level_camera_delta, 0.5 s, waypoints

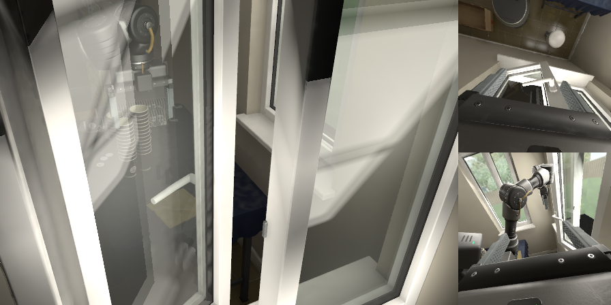R -638 317 693, 91 10 41, 41 3 -91, 110. L -182 412 821, 0 100 0, 90 0 44, 110. Camera 1950, 1 52 85, 100 -2 0

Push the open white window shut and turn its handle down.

L508506515517514500494
